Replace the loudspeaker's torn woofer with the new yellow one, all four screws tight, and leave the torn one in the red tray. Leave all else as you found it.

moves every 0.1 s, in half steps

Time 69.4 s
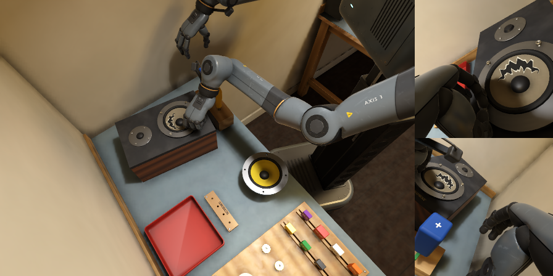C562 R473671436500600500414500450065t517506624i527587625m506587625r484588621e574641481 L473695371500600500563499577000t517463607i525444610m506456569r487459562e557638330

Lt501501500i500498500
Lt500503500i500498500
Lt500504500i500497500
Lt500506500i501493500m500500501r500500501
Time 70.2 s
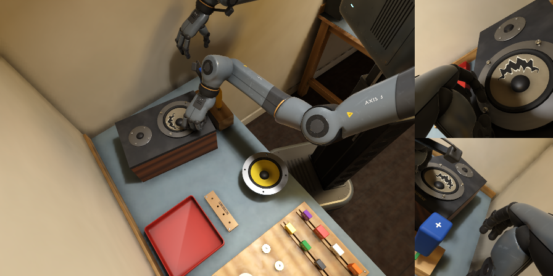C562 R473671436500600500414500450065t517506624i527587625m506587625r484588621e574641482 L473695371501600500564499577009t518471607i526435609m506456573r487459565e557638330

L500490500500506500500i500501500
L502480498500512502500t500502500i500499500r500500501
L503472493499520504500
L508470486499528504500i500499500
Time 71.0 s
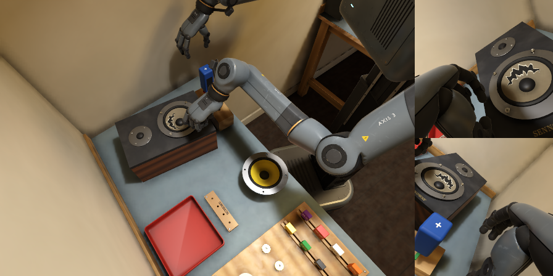C562 R473671436500600500414500450065t517506624i527587625m506587625r484588621e574641482 L477685365492600500586507551011t517473608i526435609m506456574r487459567e563641310

L519476470500536510500e532492424
L520478472500534510500e534488427
L520474472500534510500e534482427
L520474472500534510500
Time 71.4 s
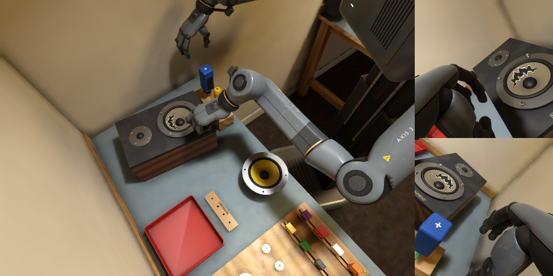C562 R473671436500600500414500450065t517506624i527587625m506587625r484588621e574640482 L481680359484599503595515526011t517473608i526435609m506456574r487459567e570638293

L519476470498536511500
L519476468498536513500
R502500498 L519476470500534512500
R503500493 L519476470500534510500
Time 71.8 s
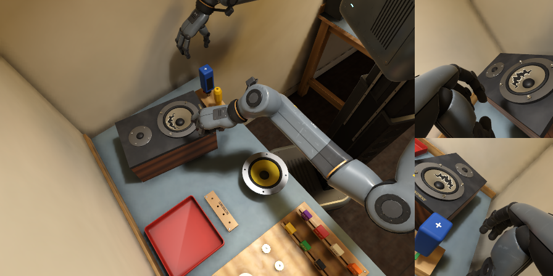C562 R473671436500600500414500450065t517506624i527587625m506587625r484588621e574640481 L485674352477597507597524500011t517473608i526435609m506456574r487459567e578632279

R509500480 L519476470500534510500
R515500467 L519474470500536510500e533446444
R521500454 L519476470500536510500e530442448
R523500447 L517476471500534510500e529444456
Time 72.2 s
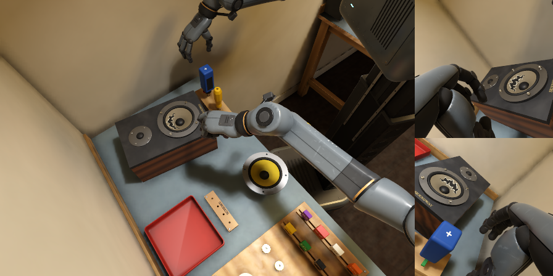C562 R476671429500600500414500450065t517506624i527587625m506587625r484588621e575642480 L489669346472595513591531474011t518473608i526435609m506456574r487459567e586621267

R523500447 L514480475499528508500e523452468
R522498452 L511486482499520506500e517464479
R516500465 L507494491
R510500478 L502498498500502500500
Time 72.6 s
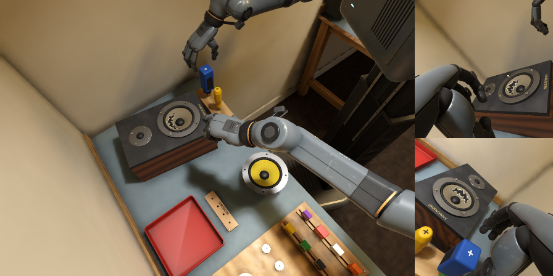C562 R480671419500600500414500450065t517506624i527587625m506587625r484588621e575644476 L491666342469594517585535460011t517473608i526435609m506456574r487459567e590613262

R504502489
hold
R500500500
hold
hold
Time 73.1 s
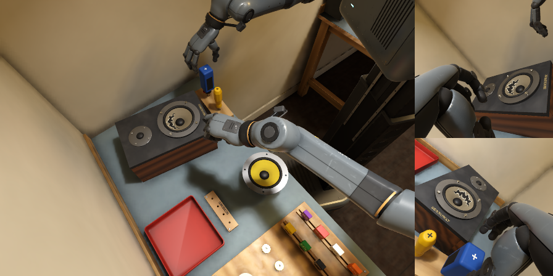C562 R481671417500600500414500450065t517506624i527587625m506587625r484588621e575645475 L491666342469594517585535460011t518473608i526435609m506456574r487459567e590613262

R500506502
R500516502
R502528502
R502536502
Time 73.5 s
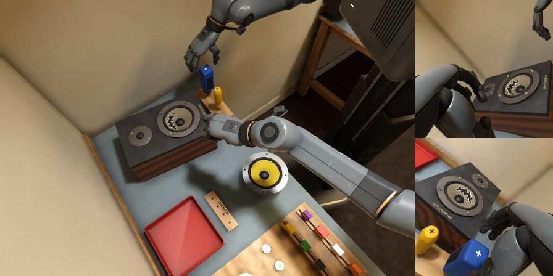C562 R482676418500600500414500450065t517506624i527587625m506587625r484588621e577645475 L491666342469594517585535460011t518473608i526435609m506456574r487459567e590613262

R502544502
R502550502
R500548500
R500542500
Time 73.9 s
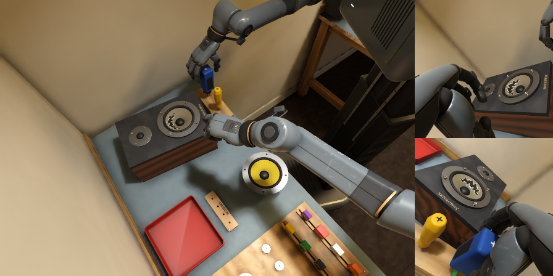C562 R482686418500600500414500450065t517506624i527587625m506587625r484588621e579646474 L491666342469594517585535460011t518473608i526435609m506456574r487459567e590613262

R500530500
R500518500
R500508500
hold
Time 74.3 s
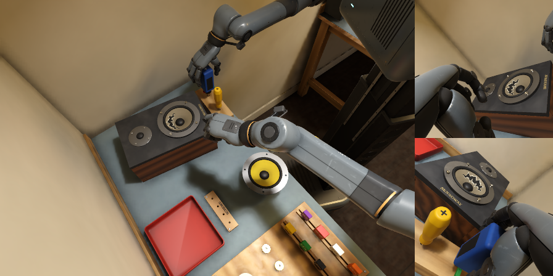C562 R482690418500600500414500450065t517506624i527587625m506587625r484588621e580647473 L491666342469594517585535460011t517473608i526435609m506456574r487459567e590613262

hold
Rt500503500i500498500m500497500r500498500
Rt500505500i500496500m500495500r500495500
Rm500495500
Rt500504500i500496500m500495500r500495500
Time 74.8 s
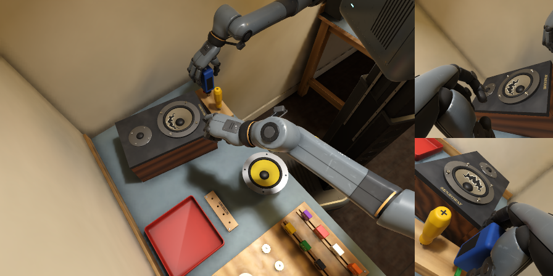C562 R482690418500600500414500450057t517510624i527584625m506583625r484583621e580647473 L491666342469594517585535460011t518473608i526435609m506456574r487459567e590613262

Rt500504500i500496500m500495500r500495500
Rt500504500i500496500m500495500r500495500
Rt500504500i500495500m500494500r500495500
Rt500504500i500495500m500494500r500495500
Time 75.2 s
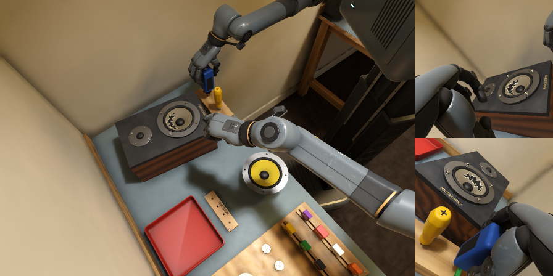C562 R482690418500600500414500450047t517514624i526579625m506577625r485578621e580647473 L491666342469594517585535460011t518473608i526435609m506456574r487459567e590613262

Rt500504500i500495500m500499500r500495500
Rt500504500i499494500r500495500
Rt500504500i499494500m500501499r501494500
Rt500504500i500499500r501494500
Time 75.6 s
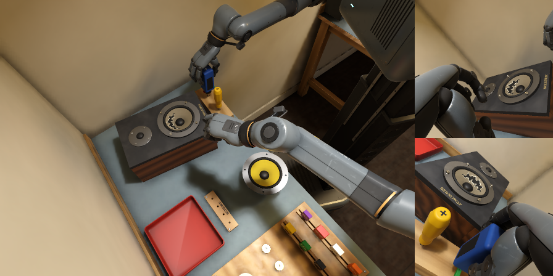C562 R481689418500600500414500450041t517519624i526575625m506577625r485571621e580647473 L491666342469594517585535460011t518473608i526435609m506456574r487459567e590613262

Rt500504500r501494500
Rt500504499i500494499m500498500r500499500
Rt501516497i499486497m500494499
Rt502527492i498479495m500490498
Rt503531490i498478494m500490497
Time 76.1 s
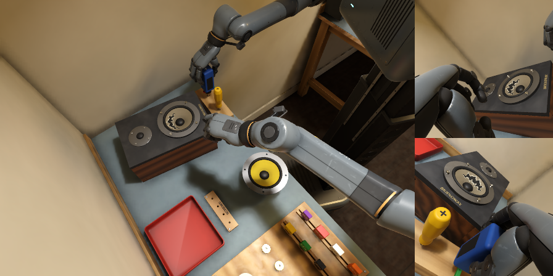C562 R482690418500600500414500450037t517522623i526574625m506576624r485569621e580647473 L491666342469594517585535460011t518473608i526435609m506456574r487459567e590613262

Ri498477494m500490497r500499500
Rm500489497
hold
hold
R502486500
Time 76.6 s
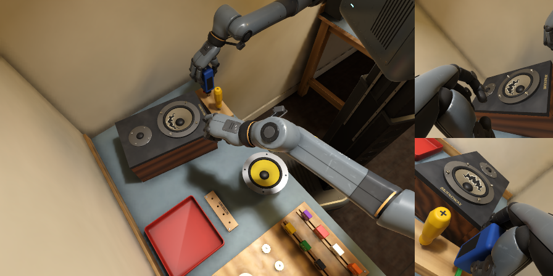C562 R482690418500600500414500450036t516522623i526574625m506576624r486568621e580647473 L491666342469594517585535460011t518473608i526435609m506456574r487459567e590613262

R502472500
R500448500
R500426500
R497416496t506530490
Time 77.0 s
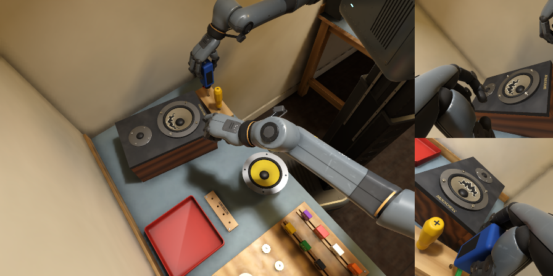C562 R482680418500600500413500450036t515522623i526574625m506576624r486568621e578646475 L491666342469594517585535460011t517473608i526435609m506456574r487459567e590613262

R492414491500502500500
R486414480500508500500
R476410468500514500500
R468410457500516500500
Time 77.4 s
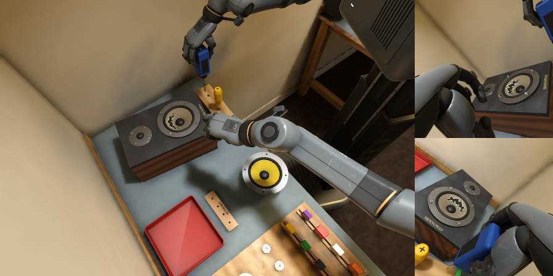C562 R479661414500600500411500455036t517522623i526574625m506575624r486568621e568645473 L491666342469594517585535460011t518473608i526435609m506456574r487459567e589613262

R463414451500520500500
R456428445500524500500
R453448437500526500500
R450472435500526500500
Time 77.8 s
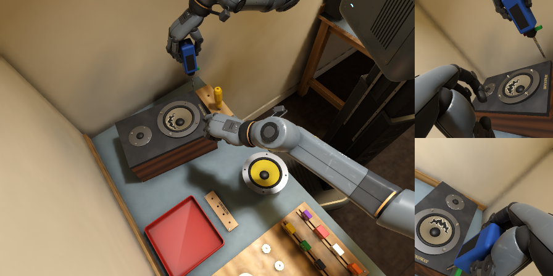C562 R469646402500600500404500471036t517522623i526574625m506575624r486568621e550643462 L491666342469594517585535460011t518473608i526435609m506456574r487459567e590613262

R455494439500524502500 L500500500
R471504458500516502500
R486508480500508502500
hold
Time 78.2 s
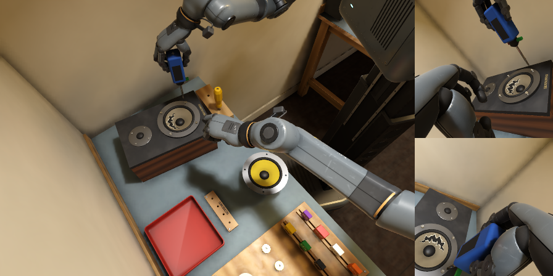C562 R462646392500600501401500484036t517522623i526574625m506575624r486568621e542641453 L491666342469594517585535460011t517473608i526435609m506456574r487459567e589613262

hold
hold
hold
R502502498
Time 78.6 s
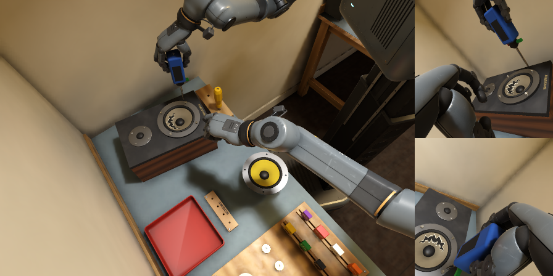C562 R462647393500600500401500484036t517522623i526574625m506575624r486568621e542641453 L491666342469594517585535460011t518473608i526435609m506456574r487459567e589613262

R506506497
R508512499
R506516501
R504518499
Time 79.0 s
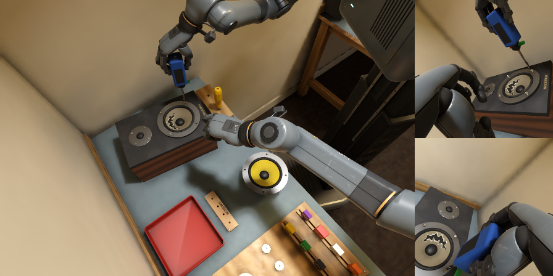C562 R463650392500600500401500484036t517522623i526574625m506575624r486568621e544642453 L491666342469594517585535460011t518473608i526435609m506456574r487459567e589613262

R502518500
R502514500
R500518500500500498500
hold
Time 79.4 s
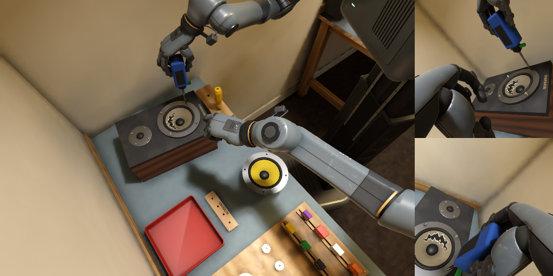C562 R463651392499600500401499484036t517522623i526574625m506575624r486568621e545643454 L492665342469594517585535460011t518473608i526435609m506456574r487459567e589613262

hold
hold
hold
hold
